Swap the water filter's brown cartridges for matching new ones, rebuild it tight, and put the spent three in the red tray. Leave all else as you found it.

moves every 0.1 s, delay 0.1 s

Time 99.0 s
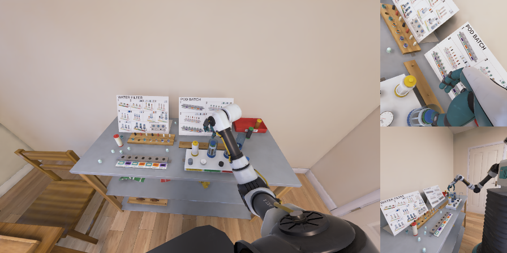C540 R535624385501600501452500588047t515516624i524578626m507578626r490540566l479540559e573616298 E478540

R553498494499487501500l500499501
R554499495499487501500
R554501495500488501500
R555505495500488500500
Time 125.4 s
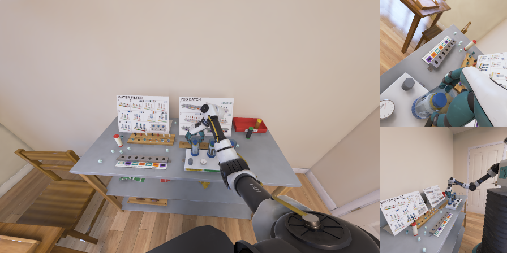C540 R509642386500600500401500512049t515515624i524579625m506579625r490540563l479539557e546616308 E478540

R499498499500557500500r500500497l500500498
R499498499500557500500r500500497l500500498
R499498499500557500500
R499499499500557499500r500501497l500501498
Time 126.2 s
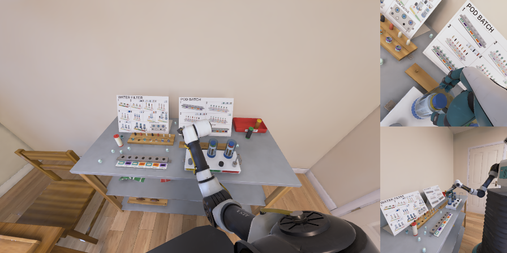C540 R510642386499600500511500599049t516515624i524578625m507579625r491541557l479541552e521626290 E478540

R499499499499556499500
R499499499500557499500r500502499
R499498498500558499500
R499498498500556499500
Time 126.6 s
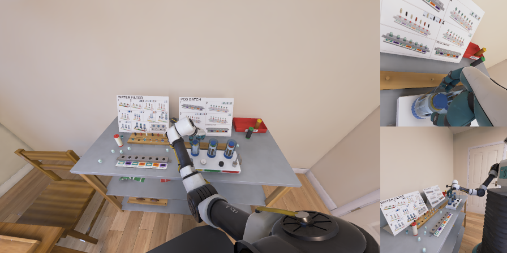C540 R510643386500600500577500564049t516515624i524578625m506579625r490542556l478542551e510617298 E478540

R500498499500555500500
R500498498500552500500
R500498498500536500500
R500498498500517500500
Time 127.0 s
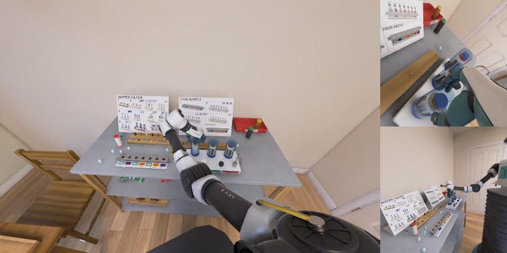C540 R510643386500600500600500497049t516514624i524578625m506578625r490543556l478542551e507602310 E478540

hold
hold
Rt502529493i498485497m500484496
R500498498500499500500t500512499i499494500m500494499
Rt500499500i500501500m500501500
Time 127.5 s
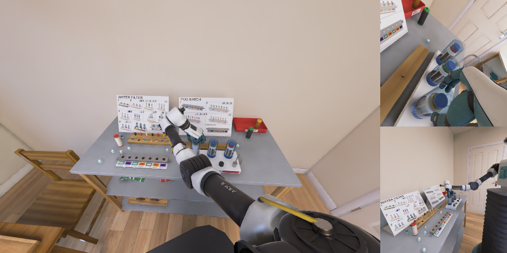C540 R510643385500600500599500490049t516514624i524578625m506578625r490543556l478542551e507601311 E478540

R499497498500495500500t500497500i500503500m500503500
R499498499500479500500t500496500i500505500m500505500
R499498499500460500500t499494500i500507500m500507500r500499502l500499501
R499499498500448500500t499497500i500504500m500504500r500498506l500498505
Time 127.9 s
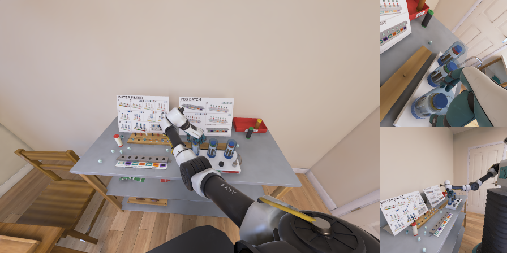C540 R510642386500600499600500508058t516510624i524582626m506583625r490543556l478542551e508608305 E478540

R500498498501444500500t499500500i500501500m500501500r500499504l500499504
R500498498501444500500m500499500r500499503l501499506
R501498499501443500500r500498504
R500498499500443499500t500501500i500499500m500499500l501499504
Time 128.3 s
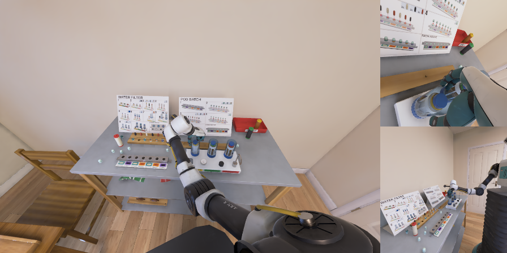C540 R510642386499600500567501574062t515508624i524585626m506585626r490541561l478540557e514622293 E478540

R500499499500443499500r500499503l500500502
R499498499500444500500r500500502
R499498499500444501500
R499498499500443501500r500501501
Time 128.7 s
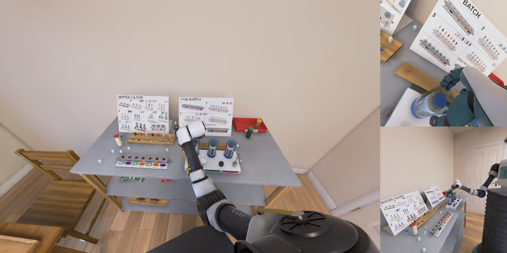C540 R510642386500600500497500600061t515509624i524584626m506584626r490539565l478539559e528627291 E478540

R500499498500443500500
R500498498500443500500
R499498499500443501500
R500498499499444501500
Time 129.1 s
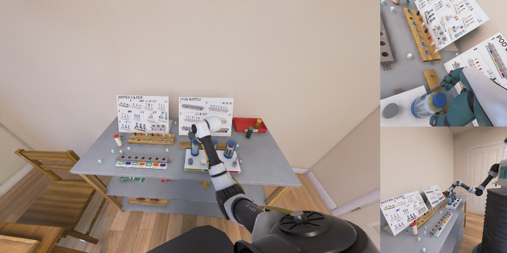C540 R509643386501600501428500569061t515509624i524584626m506584626r490540566l478539559e544623300 E478540

R500498499499443501500
R500498499499444500500
R500497499499444500500
R499497498499450501500
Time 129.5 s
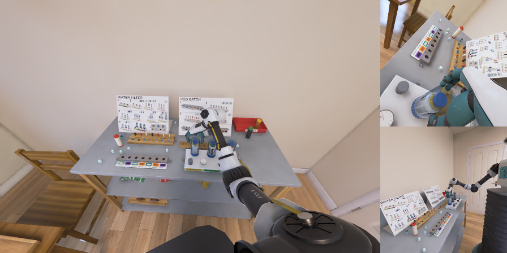C540 R509643386501600501400501500061t515509624i524584626m506584626r490540566l478539559e542609314 E478540

R499497498500457501500
R500498498500463500500
R499497498500474500500
hold
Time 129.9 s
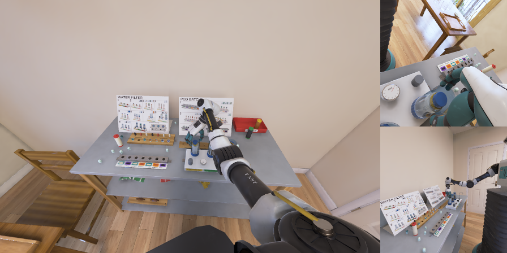C540 R510643386500600500416499445060t515509624i524584626m506584626r490540566l478539559e533594324 E478540

hold
hold
hold
Rt500503500i500497500m500496500
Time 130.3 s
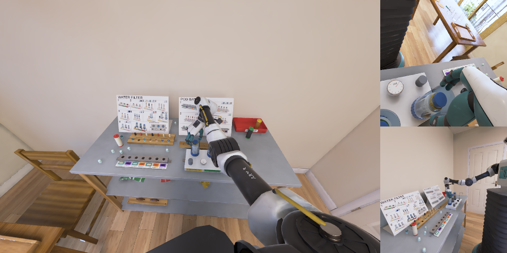C540 R510642386499600500419499441060t515509624i524584626m506584626r490540566l478539559e532593325 E478540

Rt500505500i500495500m500495500
R499498498501501500500i500495500m500495500
R500498498501504500500t500504500i500495500m500499500
R500499498500515500500t500505499i499497499m500497499
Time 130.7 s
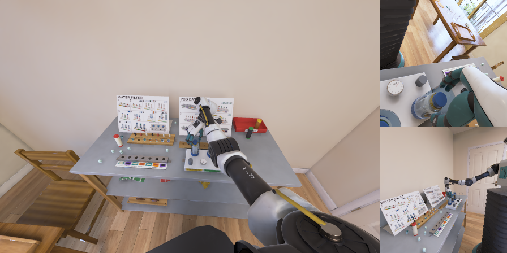C540 R509642386499600500419500442053t515512625i524580626m506581626r490540566l478539559e533594324 E478540

R500499498500528500500t501519497i499491499m500490498r500500498l501500498
R500498498500537500500t503532493i498485498m499484496r500500497
R500498498500545500500t503535491i498482497m499483495r500500497l501500497
R500498498500552500500t504536490i498480496m500481494r500500497
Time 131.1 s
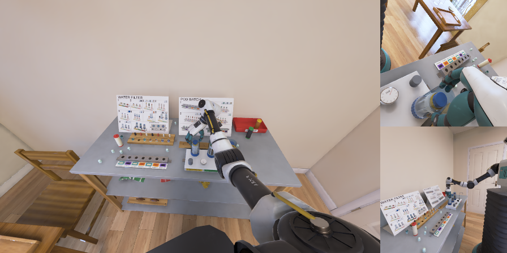C540 R510642385500600500403500476049t514515624i524579625m506579625r490540564l479539558e542608315 E478540

R499498498500556500500r500500497l500500498
R499498498500557500500m500480495r500500497l500500498
R499498498500557500500r500500497l500500498
R499498499500557499500
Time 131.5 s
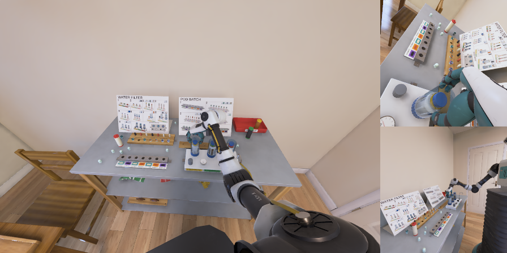C540 R509643385500600500413500549049t514516624i525579625m506579625r490540560l479540555e545622301 E478540

R499499499500557499500r500501497l500501498
R499499499500557499500
R499499499500557499500
R499499499500557499500t505536490r499501499l500501498
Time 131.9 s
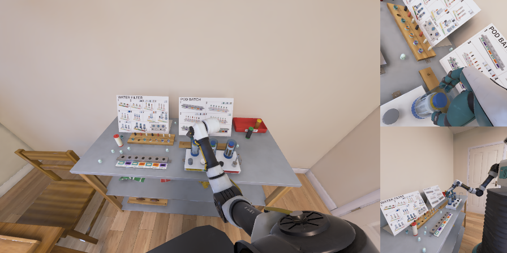C540 R510643386499600500472500596049t515515624i525579625m506579625r491541557l479540553e530627291 E478540

R499499499500557499500
R499499499499557498500
R499499499499557498500m500481494r500502499
R499499499499557499500
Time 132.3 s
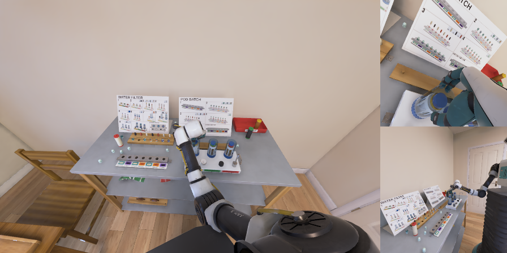C540 R510643386499600500546500589049t516515624i525579625m506578625r490542556l478541551e515623292 E478540

R499499499500557499500
R499498499500557499500
R499498499499556499500
R500498499499553500500
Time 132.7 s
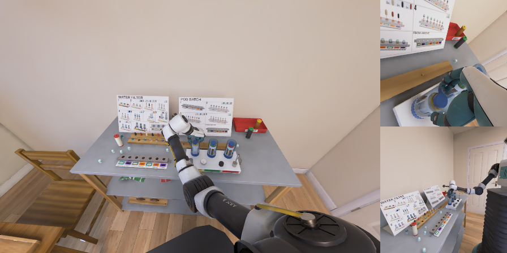C540 R510643386500600500595500531049t516515624i525578625m506578625r490543556l478541551e508610304 E478540

R500498499499537499500
hold
R500498498500503500500
hold
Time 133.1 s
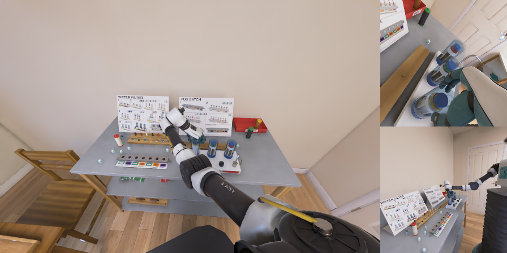C540 R510643386501600500600499490049t515515624i525578625m506578625r490543556l478541551e507601311 E478540

hold
R500498499
Rt502521497i498489499m500490498
Rt500502500i500499500m500499500
Rt500498500i500502500m500502500
R499498499500499500500t500497500i500504500m500504500
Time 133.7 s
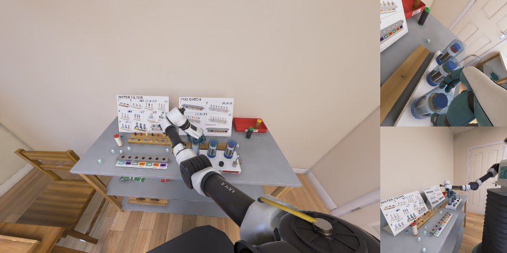C540 R510643386500600500600500490052t515512625i525579625m506579626r490543556l478541551e507601311 E478540

R499498498500489500500t500493500i500508500m500507500r500499502l500499501
R499498498500470500500t500495500i500505500m500506500r500498504l500499503
R499499497500454500500t500498500i499501500m500502500r500497505l501498507
R499498498500446500500t500502500i499499500r500499506
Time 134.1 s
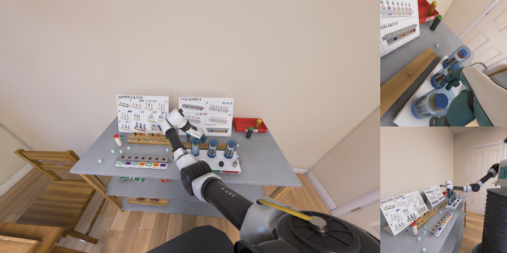C540 R510643385499600500597501524064t515507625i524585625m506586626r490541560l478540554e508610304 E478540

R500498498500444500500l500500503
R500498499500444499500r500500504l500500502
R500499499501444499500r500500502l500500502
R499499499501443500500r500500502
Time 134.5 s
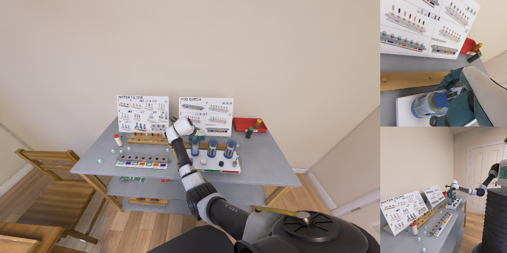C540 R510643386500600499553500585061t515509625i524584625m506585626r490540565l478539559e515623292 E478540

R500498498500443500500
R500498499500443500500
R499498499500444500500
R499498499500443501500
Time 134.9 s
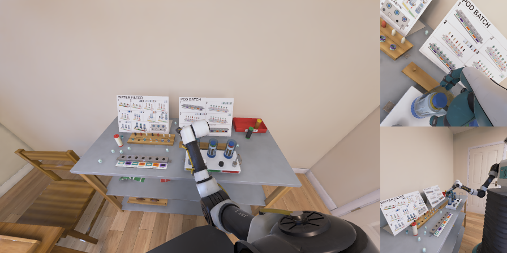C540 R510643386501600500479500598061t515509625i524584625m506585626r490541566l478539559e530627292 E478540

R499498498500443501500
R500498498499443501500
R500498498499444500500
R500498499499443500500
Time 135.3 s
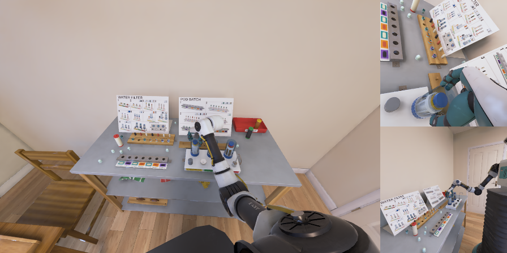C540 R509643386501600501417500556061t515509625i524584625m506585626r490541566l478539559e545622301 E478540

R499498499499443501500
R499498499499444501500
R500497499500447501500
R499497498500453501500
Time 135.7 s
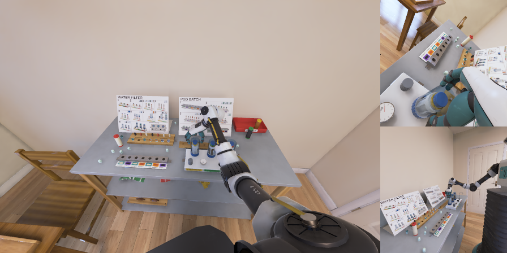C540 R509643386500600500401500483061t515509625i524584625m506585626r490541566l478539559e541608316 E478540

R500497498500460500500
R500498498500466500500
R500497498500479500500
hold
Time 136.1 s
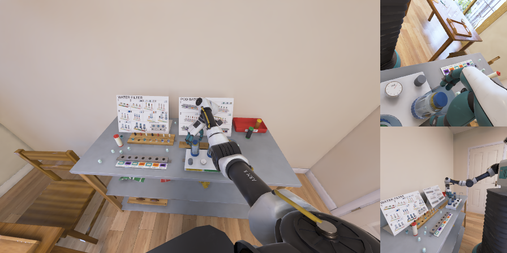C540 R509643385499600500419499441061t515509625i524584625m506585626r490541566l478539559e533594324 E478540

hold
hold
hold
Rt500501500i500498500m500497500
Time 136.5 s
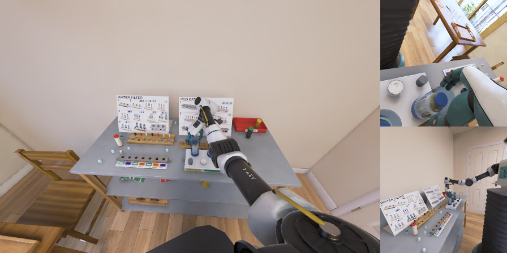C540 R510643385499600500419499441061t515509625i524584625m506585626r490541566l478539559e532593325 E478540

Rt500504500i500495500m500495500
R499498498500501499500m500495500
R499498498500504499500t500504500i500495500m500495500
R500499498501515500500t500504500i500499500m500499500
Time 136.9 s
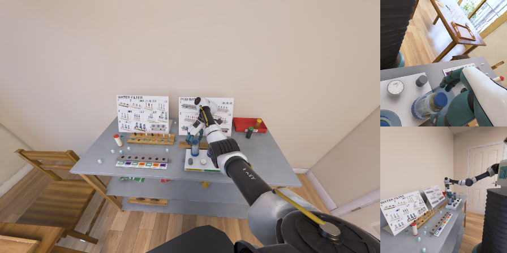C540 R510643385500600500418500443054t515512625i524580626m506580626r490541566l478539559e533594324 E478540

R500499499501528500500t500505499i500498499m500497499
R501499498500537500500t501519498i499491499m500491498r500500498l501500498
R500499498500545500500t503530493i498483497m500484495r500500497
R500499498500552500500t504534491i498481497m499482495l501500497
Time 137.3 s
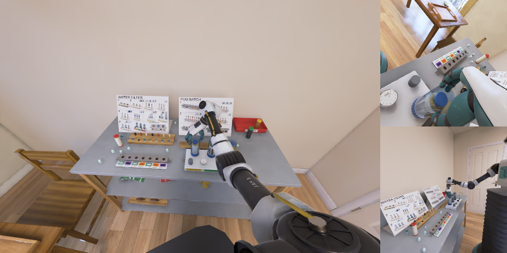C540 R510643385500600500401500485050t514515624i524580625m506579625r490541564l479539558e542608315 E478540

R499499498500556500500t504535490i498479496m499480494r500500497
R499498498500557500500r500500497l501500498
R499498498500556500500l500500498
R499499499500557500500r500500497l500500498
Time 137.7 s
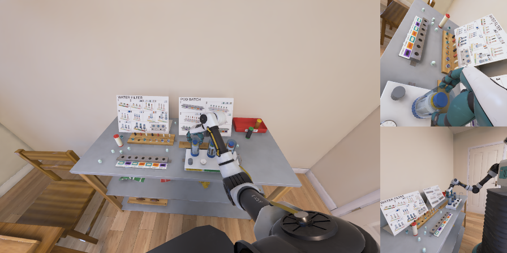C540 R509643385500600500418500557049t514516624i525579625m505579625r490540561l479539555e545622301 E478540

R499499499501558500500
R499499499501557499500t504535490r500501497l500501498
R499499499500557499500
R500499499499557499500
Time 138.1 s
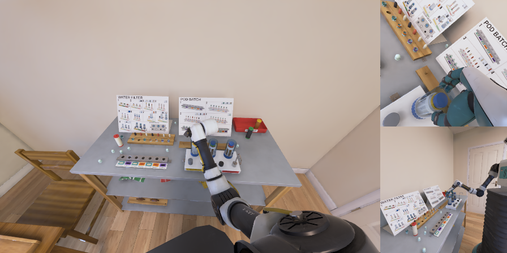C540 R510643386499600500481500598049t515515624i525579625m505579625r490541558l479540553e530627291 E478540

R500499499499557499500t504535490r499501498l500501499
R500499498500557498500
R499499498500557498500
R499499498500556499500
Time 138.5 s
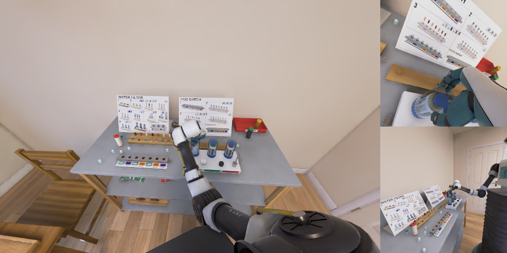C540 R510643386500600500555500583049t516515624i525579625m505578625r490542556l478541552e515623292 E478540

R499498499500557500500
R500498499500557500500
R500498499500556499500
R500498498500552499500
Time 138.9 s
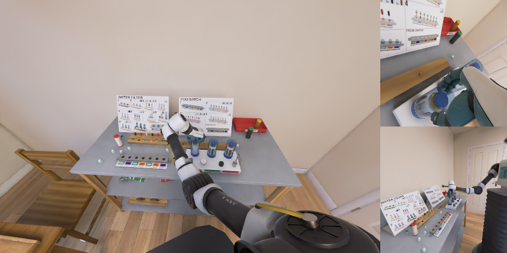C540 R510643386500600500598500522049t516515624i525578625m505578625r490542556l478541552e508610304 E478540

R500498498500536499500
R500498498500516500500
hold
hold
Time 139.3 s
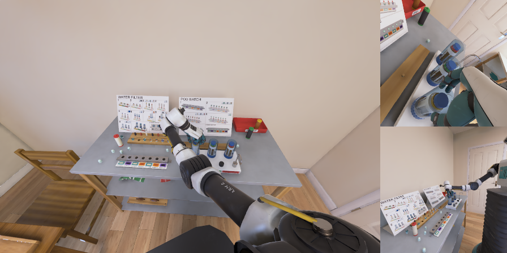C540 R510643385500600500599500490049t516515624i525578625m505578625r490542556l478541552e507601311 E478540

Rt502529493i497484497m501485496r500501500l500501499
Rt500512499i499494500m500494499l500501500
R499498499500499500500t500499500i500501500m500501500r500499500l500500501
R499498499500495500500t500497500i500503500m499503500r500499500l500499501
R499498499500478500500t500496500i500505500m500505500
R499499498500460500500t499494500i500507500m500507500r500500503l501498502
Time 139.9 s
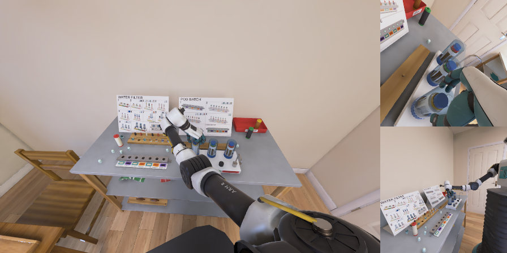C540 R510643386500600500600500495054t516511624i524581625m505580625r490541556l478541552e507604309 E478540

R499499498500448500500t499497500i500503500m501505500r500499503l501499503
R500498498501444500500m501501500r500499507l501498504
R500498498501444500500t500501500l501499505
R500498498500444500500t500501500i499499500r500500504
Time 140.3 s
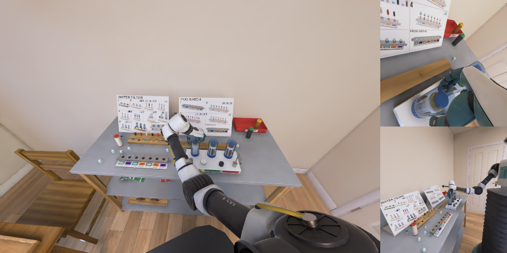C540 R510643386500600500580500560063t515508624i524585625m506585625r490540562l478539556e512619295 E478540

R500498499500443499500t500501500r500500502
R500498500501443500500t500501500r500500502l500500501
R500499499501444500500
R500498499500444500500l500500501
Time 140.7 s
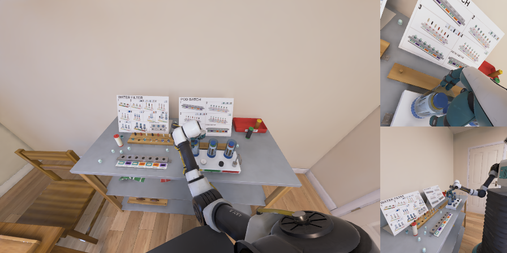C540 R510643386500600500515500599061t515509624i524584625m506585625r490540565l479539559e524627290 E478540

R499498498500444500500
R499498499500443500500
R499499498499443501500
R500498499499444501500
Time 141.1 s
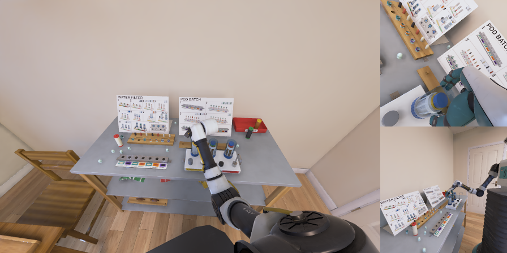C540 R509643386501600501442500582061t515509624i523584625m506585625r490540566l478539560e541625297 E478540

R500498499499443501500
R500498499499444501500
R500498499499443500500
R500497498499444500500
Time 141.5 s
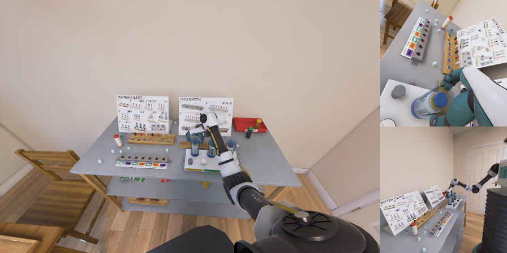C540 R509643386500600500402500518061t515509624i523584625m506585625r490540566l478539560e544614311 E478540

R498497498500450501500
R499497498500457501500
R500498498500464500500
R500497498500475500500
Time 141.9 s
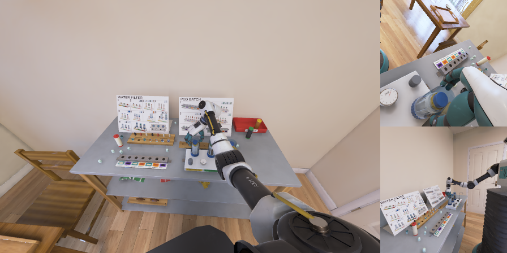C540 R509643385499600500411499455061t515509624i523584625m506585625r490540566l478539560e535597322 E478540

R499497498500488500500
hold
R500498498
hold
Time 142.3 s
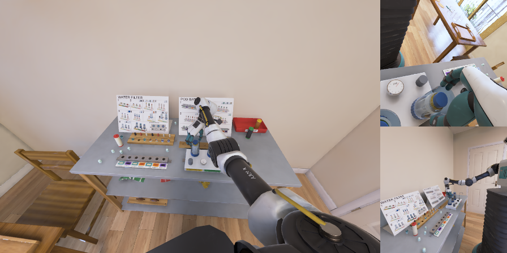C540 R509643385499600500420499441061t515509624i523584625m506585625r490540566l478539560e532593325 E478540

hold
Rt500503500i500496500m500496500
Rt500505500i500495500m500495500
R500498498501501500500i500495500m500495500
R500498498501504500500t500504500i500495500m500495500
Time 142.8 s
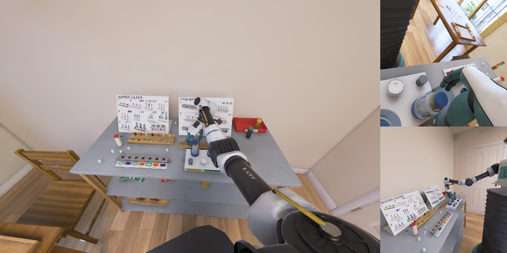C540 R509643385499600500419499441054t515512625i523581625m506581625r490540566l478539560e532593324 E478540

R500498498500515499500t500499500i501500500m500498500
R500498498500527500500t501512499i500494500m500494499r500500499l501501499
R500499498500535500500t502527495i499488498m499488497r500500497l501500497
R500499498500544500500t503537491i498482497m499483495l501500497
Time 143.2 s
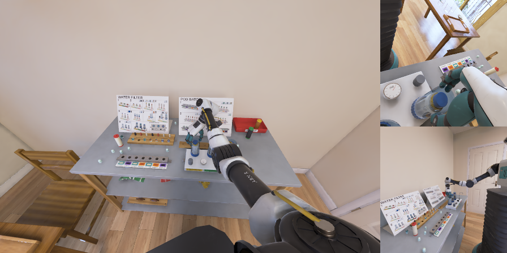C540 R510643385500600500407500462051t515513624i524579626m506579626r490540565l479539559e539604318 E478540

R500499498500551500500t504535491r500500497l501500497
R499499498500555500500t504536490i498480496m500481494r500500497l501500497
R499499498500557500500m500480494
R499499498500557500500r500500497l500500498
